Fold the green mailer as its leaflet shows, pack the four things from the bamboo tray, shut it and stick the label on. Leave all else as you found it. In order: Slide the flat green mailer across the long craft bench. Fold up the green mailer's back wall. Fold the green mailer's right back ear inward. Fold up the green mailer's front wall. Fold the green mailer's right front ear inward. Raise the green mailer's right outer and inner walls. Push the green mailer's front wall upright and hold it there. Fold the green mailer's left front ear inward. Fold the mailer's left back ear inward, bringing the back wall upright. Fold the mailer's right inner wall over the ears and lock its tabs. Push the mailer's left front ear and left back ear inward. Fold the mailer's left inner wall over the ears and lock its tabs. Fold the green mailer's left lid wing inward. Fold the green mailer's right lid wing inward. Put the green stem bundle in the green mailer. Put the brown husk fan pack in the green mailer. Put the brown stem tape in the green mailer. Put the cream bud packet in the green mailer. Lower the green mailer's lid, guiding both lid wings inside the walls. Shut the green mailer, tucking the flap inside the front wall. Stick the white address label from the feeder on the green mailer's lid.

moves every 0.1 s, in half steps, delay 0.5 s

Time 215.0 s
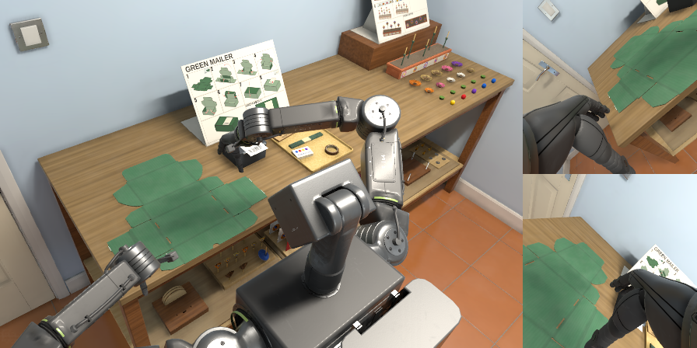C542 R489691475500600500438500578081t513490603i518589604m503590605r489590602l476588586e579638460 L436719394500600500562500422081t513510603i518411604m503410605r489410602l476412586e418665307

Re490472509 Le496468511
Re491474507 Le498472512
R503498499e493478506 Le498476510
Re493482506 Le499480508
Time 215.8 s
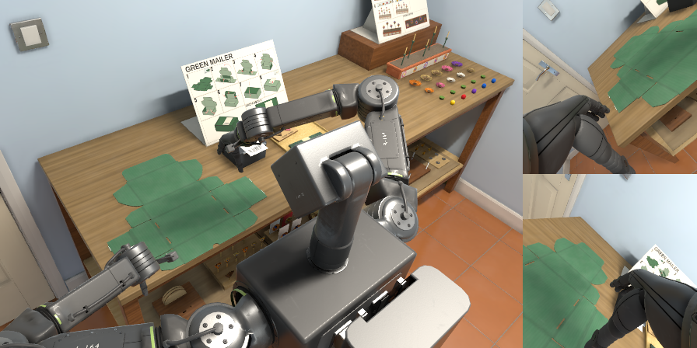C542 R489691475500600500438500578081t513490603i518589604m503590605r489590602l476588586e577627463 L436719394500600500562500422081t513510603i518411604m503410605r489410602l476412586e417654311

hold
hold
R501498496497502501500
R498500489490506505500
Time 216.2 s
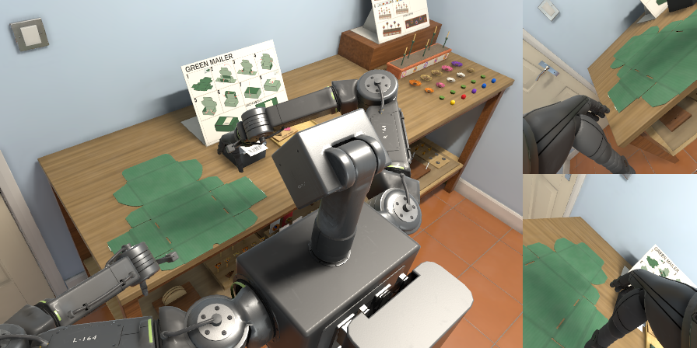C542 R489691475500600500438500578081t513490603i518589604m503590605r489590602l476588586e577626463 L436719394500600500562500422081t513510603i518411604m503410605r489410602l476412586e417652311

R491506473474512512500e499506504
R482508457456520522500e501510504
R473508441438532530500e502514505
R463500427418546538500e504520506
R451488418398560541500e504526508
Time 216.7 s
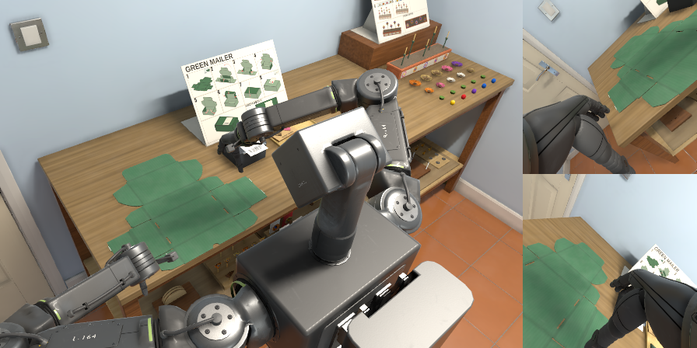C542 R488691475499600498439501579081t513490603i518589604m503590605r489590602l476588586e576626464 L436719394500600500562500422081t513510603i518411604m503410605r489410602l476412586e417651311

R440466419379572545500e505530508
R432442430361586547500e507534509
R427420454345598545500e509538510
R429404489328608544500e514540509
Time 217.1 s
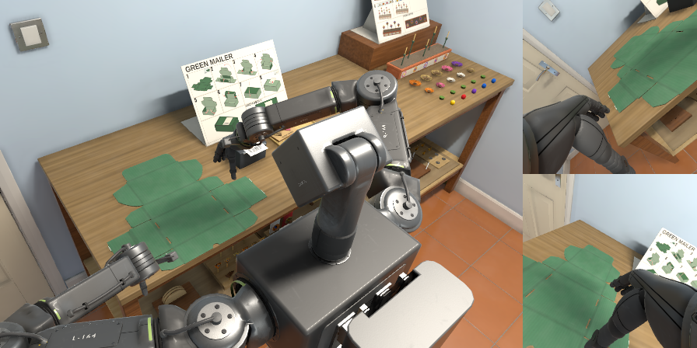C542 R483692465481593468451519585081t513490603i518589604m503590605r489590602l476588586e577628464 L436719394500600500562500422081t513510603i518411604m503410605r489410602l476412586e417651311

R435396532315614539500e514544509
R449400575304620535500e516544508
R470420617295622531500e519546507
R494450649288622531500
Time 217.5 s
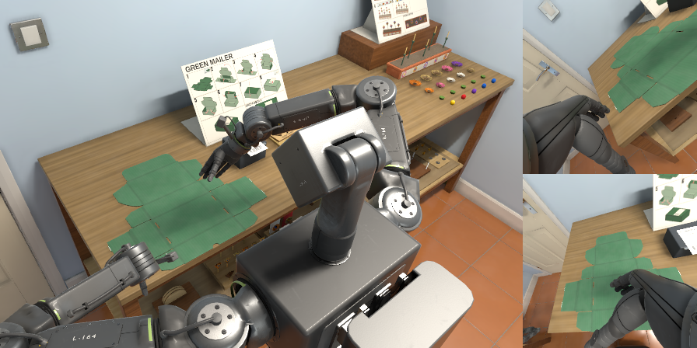C542 R470683451437541434477571566081t513490603i518589604m503590605r489590602l476588586e578632466 L436719394500600500562500422081t513510603i518411604m503410605r489410602l476412586e417651311

R519490664286620530500
R544530665290618532500e520548503
R564566651297616532500e516544502
R579594627308614530500e519542501
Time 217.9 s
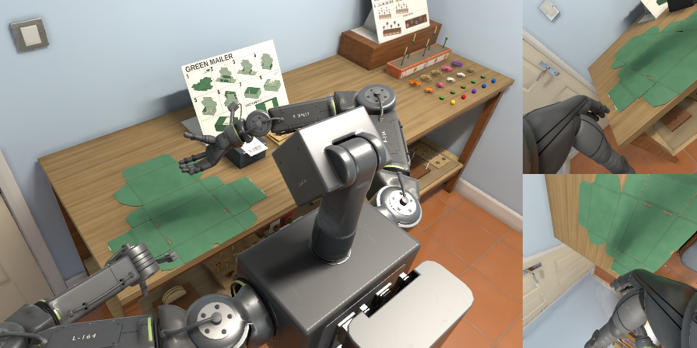C542 R460666459405477479478597490081t513490603i518589604m503590605r489590602l476588586e579637467 L436719394500600500562500422081t513510603i518411604m503410605r489410602l476412586e417651311

R587610594321610528500e520536499
R589614560337606526500e515532499
R586612532356598522500e511528500
R579602510375590516500
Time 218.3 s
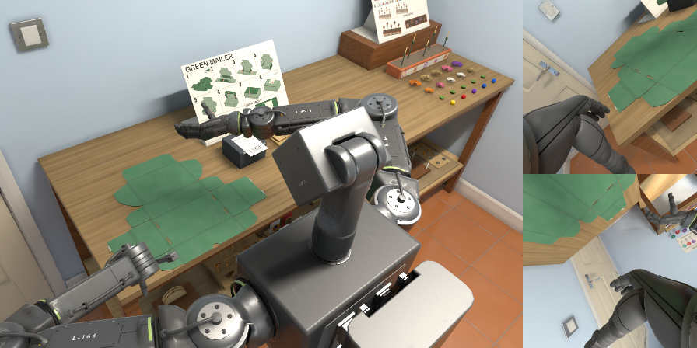C542 R463665489429496570432529432081t513490603i518589604m503590605r489590602l476588586e582644467 L436719394500600500562500422081t513510603i518411604m503410605r489410602l476412586e417651311

R568588495393580512500
R557568485412566506500
R543550482433552503500
R531532484455536501500
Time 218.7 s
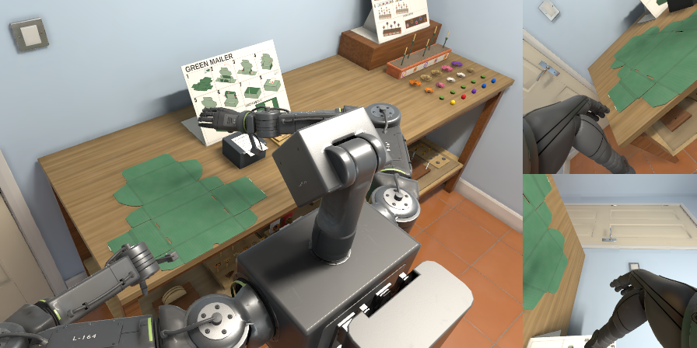C542 R480688506476575562406467503081t513490603i518589604m503590605r489590602l476588586e587651467 L436719394500600500562500422081t513510603i518411604m503410605r489410602l476412586e417651311

R517518489474520501500
hold
R503502497
hold
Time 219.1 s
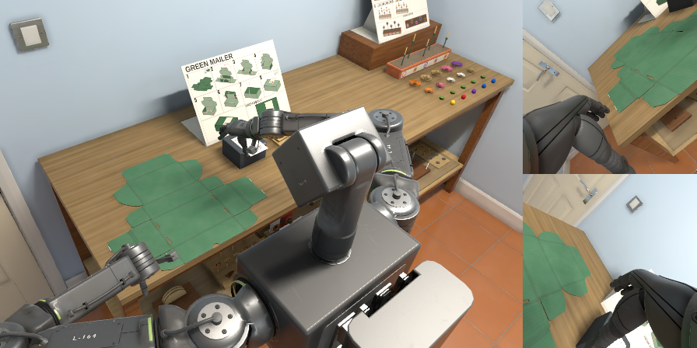C542 R490701504488597523419477553081t513490603i518589604m503590605r489590602l476588586e588654467 L436719394500600500562500422081t513510603i518411604m503410605r489410602l476412586e417651311

hold
hold
hold
R503496499
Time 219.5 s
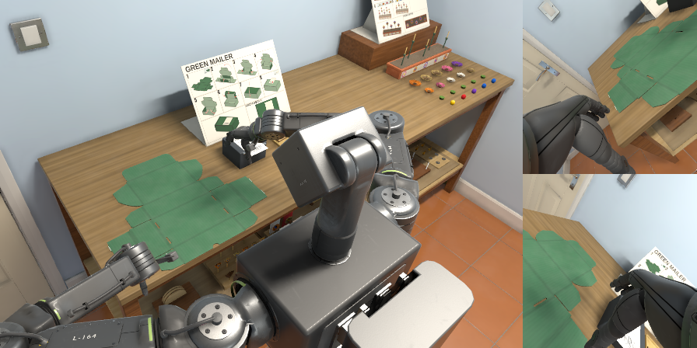C542 R493705501489599509426486566081t513490603i518589604m503590605r489590602l476588586e589655467 L436719394500600500562500422081t513510603i518411604m503410605r489410602l476412586e417651311

R503496497
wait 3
R496536505493502491500t500502501i500498501m500498500r500498500l500499501 L485510535498504499500
R491574514487502484500t500507501i500493501m500492500r500492500l500494503 L469520572495508496500
R485602518480500478500t500511501i500488501m500488500r500488500l500491504 L456530601493510495500
R484610522481500476500t500512500i500488500m500488500r500488500 L453532611493512495500
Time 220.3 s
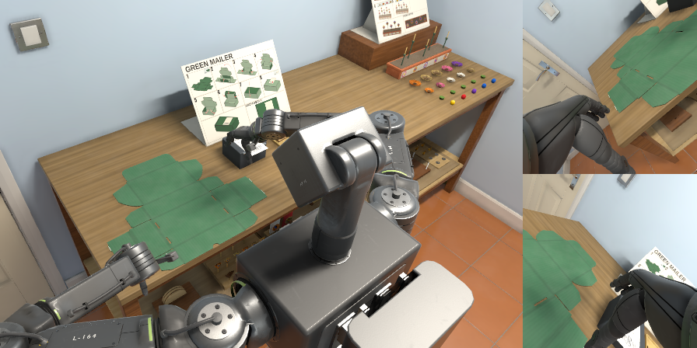C542 R493705501489599509426486566081t513490603i518589604m503590605r489590602l476588586e589655467 L436719394500600500562500422081t513510603i518411604m503410605r489410602l476412586e417651311

R486610520481500476500t500512500i500489500m500488500r500488500l501494503e415534501 L453530611493512495500e501498607
R487602517482500479500t500505500i500498500m500498500r500494500l501494502 L456528609495512496500e506500606
R492570510488500485500t501521498i500489499m500493499r500495500l500492502 L454528609495512496500e514502607
Rt500504500i500496500m500496500r500497500 L454528609495512496500
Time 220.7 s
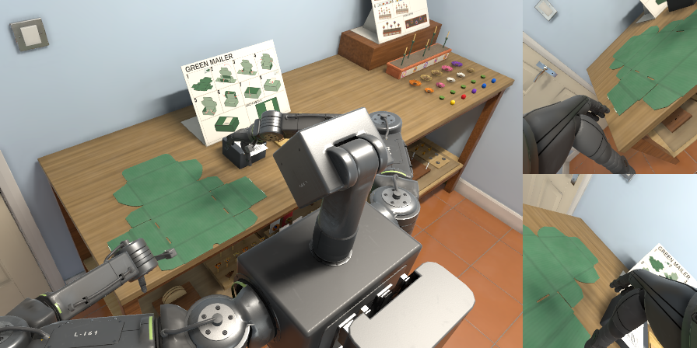C542 R493712502495600504426493567077t513494604i518584606m503585605r490585602l476584588e583658467 L433721401501600498560497420081t513510603i518411604m503410605r489410602l476412586e415651320

R500510500t501516498i500492500m500494500 L453528611495512496500
R501502498t499494500i500502500m500499500 L458528604495510496500
R502510494 L473530573
R503522492t499491501m500501500 L491532537500504500500
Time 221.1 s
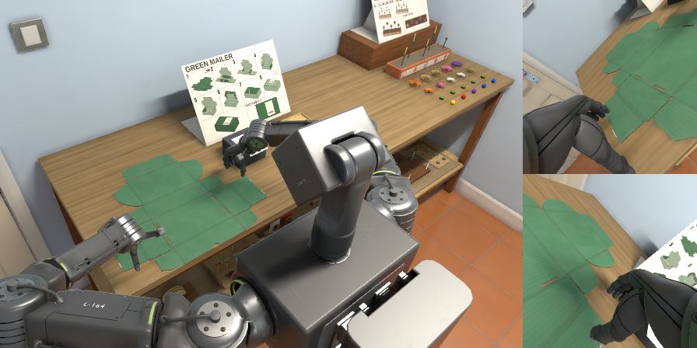C542 R490731506509599492426512566054t513507604i518573606m503574605r490572602l477575591e570664467 L424727420504600492554491416081t513510603i518411604m503410605r489410602l476412586e416651338

R504530489 L504532508
R504530484 L509532493
R509522465 L515522471e495506485
R515512442 L523512449e486494467
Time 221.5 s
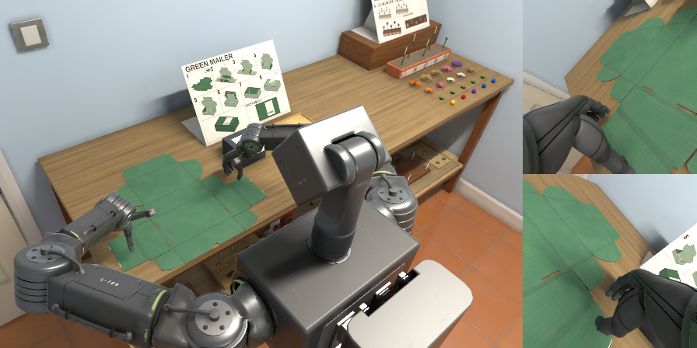C542 R490734506511599491426514566036t513519604i518566605m503568605r490569602l476571592e569664467 L418731436507599488549486414081t513510603i518411604m503410605r489410602l476412586e420654352

R521504425 L527502431
R522504417 L530502424
R521504414i501498501 L530502424
R518504415i501497501 L530502424m500502500
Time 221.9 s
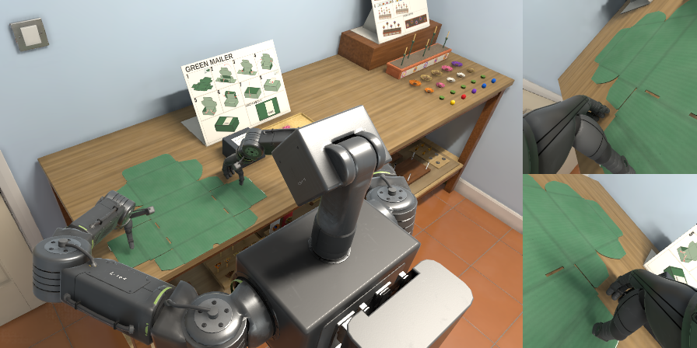C542 R490738505511599491426514566047t512510605i518569605m503569605r490569602l476571592e569666466 L417737440507599487547486413081t513510603i518411604m503410605r489410602l476412586e422658357

R520504416 L530502424
R520504418 L529502426m500502501
R522504434e517500500 L526502439e492496457
R523498455i502498500 L518496456i501501500m501502501
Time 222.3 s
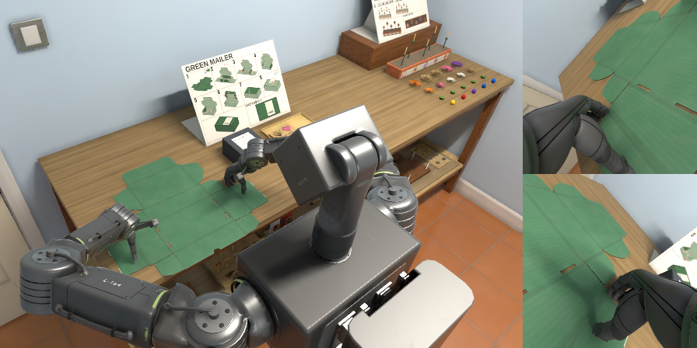C542 R493739493510599492426513566048t512510605i517571605m503569605r490569602l476571592e577666467 L421738430506599489547487413081t513510603i517410604m503409605r489410602l476412586e418656346

R516470491 L497466480
R506440519496500501500t500503500i501497500m500497500r500497500l500498500 L483438500498502499500
R499438532488498509500t500508500i499492500m500492500r500492500l500493500 L511442521502508501500i500499500m500501500
R498460529479494518500t500512500i499488500m500488500r500488500l500489500 L555470535504514501500m500499500e504490536
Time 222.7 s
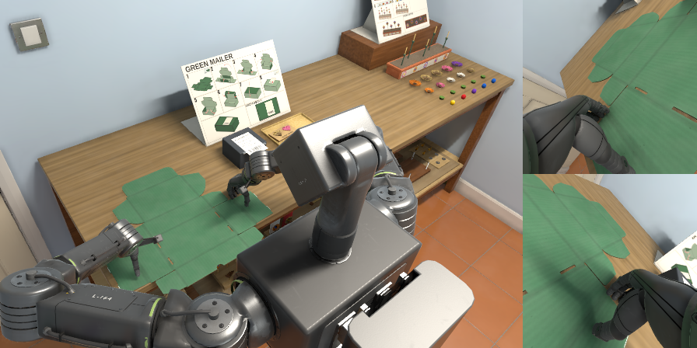C542 R496739481510599492426512566047t512510605i517569606m503569605r490569602l476571592e581667466 L425738419506599489547487413081t513510603i517411604m503410605r489410602l476412586e416657338

R495484526473492526500t500511500i499487500m500488500r500488500l500490500 L590496544506518502500e508506558
R495494526472492530500t500511500i500487500m500488500r500488500l501490500 L604508549508520503500e511510568
R493496525471492532500t500511500i500493500m500490500r500495500l501490500 L606510547508522501500
R493494525471492532500t500504500i500495499m500495500r500494500l500494500 L604510547508522501500
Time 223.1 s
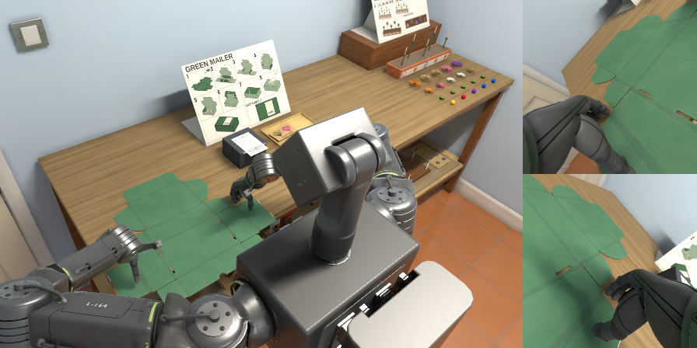C542 R498733478510599491426513566043t512511605i519566606m503567605r490568602l476569592e585663467 L425732414506599488547487412081t513510603i518412604m504412606r489410602l476412586e415652333

R494496523471494532500t500505500m500497500l500495499 L604510547508522501500
R492496523471494532500t501508497i500495498m500498499 L604510547508522501500
R492498523471494532500t500502500i500499500m500499500l500499500 L604510549508522501500e533522578
R492498523471492532500i500501500 L604510549508522501500
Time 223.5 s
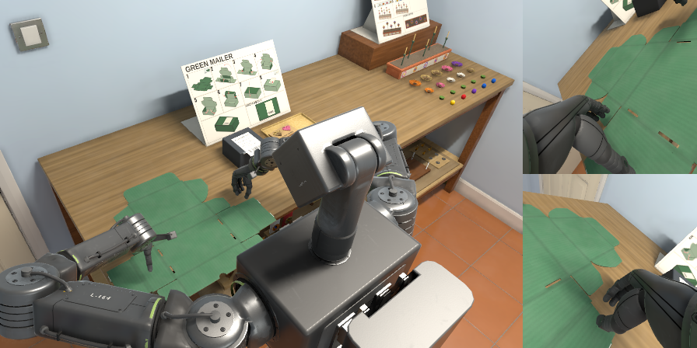C542 R497730482497597476421513560015t512525605i518551606m503552605r490553602l477556592e589664466 L439731422504600491537490408081t513511603i518411604m504411606r489410602l476412586e417654343

R492498521471492532500t500498501i500502501 L604510549508522503500
R492498521471492534500 L599510545508520503500
R491498518471494534500 L569506532
R489498517472494530500 L535502515504506499500
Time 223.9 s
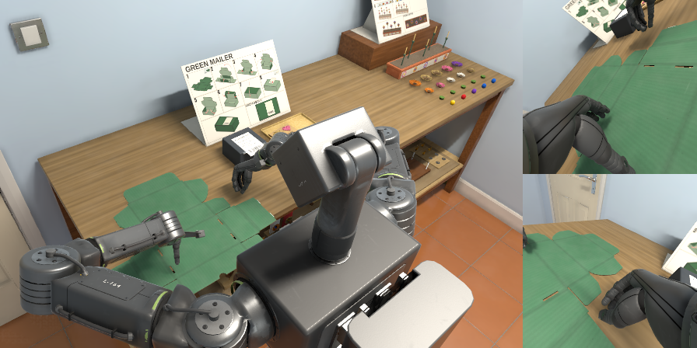C542 R495729486481589459417508555001t513533604i518546604m503548605r490549602l477550591e590669465 L457733430502600495525495403081t513511603i518411604m504411606r489410602l476412586e421658355

R492498510481496523500
hold
L499500496
hold
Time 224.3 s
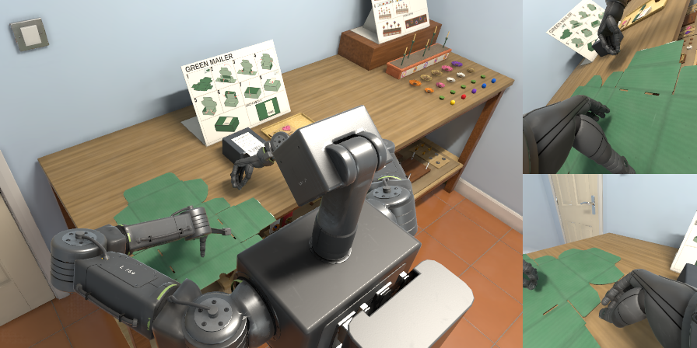C542 R493729490468575443414501550004t513531605i518548605m503548605r490549602l477550592e586678463 L474735439500600499513499401081t513511603i518411604m504411606r489410602l476412586e428662367

hold
hold
hold
hold
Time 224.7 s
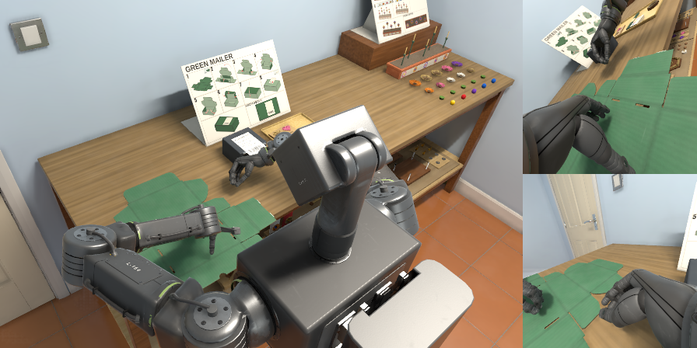C542 R492728492460564434413496548004t513531605i518548605m503548605r490549602l477550592e582682461 L477735441500600500511500401081t513511603i518411604m504411606r489410602l476412586e429663368

R499498496 L499498496
hold
hold
L499498497
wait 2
R496506494487500506500 L499508497500502500500e501500503
R490512492472500513500 L499518496e503506503
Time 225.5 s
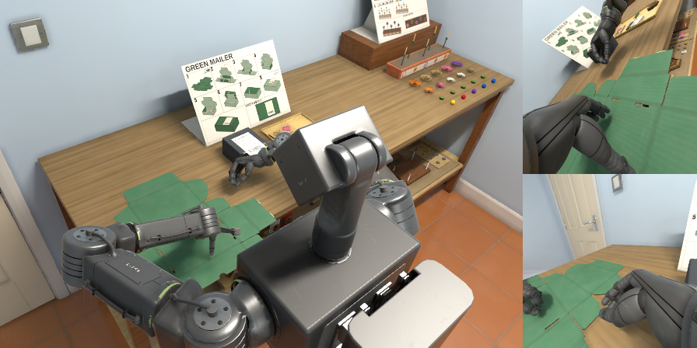C542 R492729492460564434413496548004t513531605i518548605m503548605r490549602l477550592e582682461 L477735440500600500511500401081t513511603i518411604m504411606r489410602l476412586e429663368

R486520491462500518500 L498528495e505512504
R486518491461502520500 L498528495501500503500
R493514491472502513500e449534481 L498518493512500509500
R496506492 L503506492522500516500
L503502491528500523500m499499500
L505500491532500524500
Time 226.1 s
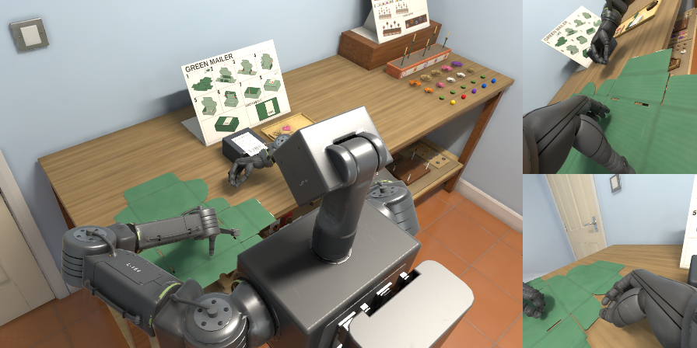C542 R491730491459559430413496549004t513531605i518548605m503548605r490549602l477550592e580684461 L477737440500600500511500401081t513511603i518411604m504411606r489410602l476412586e429663368

L505500491533500525500
L505500491533500525500
L506500489533500525500e511536498
R494498493 L506502489532500524500m500501500
